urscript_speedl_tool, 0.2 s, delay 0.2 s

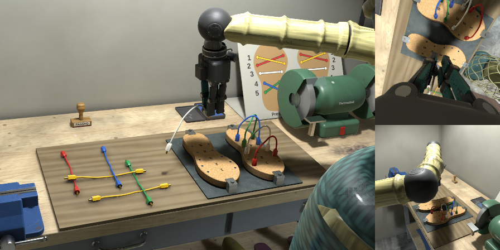R 120 610 1312, 8 100 5, 48 1 -88, 13. Camera 1652, 4 46 89, 100 -8 0

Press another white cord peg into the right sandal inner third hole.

speedl(in_tool([0.065, 0.012, 0.141, 0.00, -0.74, 0.07]), a=5)
rq_move(254)
